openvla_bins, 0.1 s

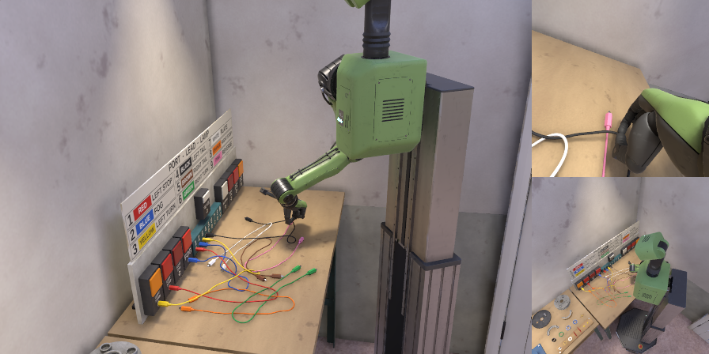R 98 171 1792, -5 87 50, 60 -37 71, 0, tips 17 39 107, 19 51 108, 7 44 64, -10 42 56. Base. Camera 877, -4 -92 -39

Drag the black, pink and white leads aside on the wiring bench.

143 128 130 128 128 128 1 128 128 128 128 128 128 128 128 128 128 128 128 128 128 128
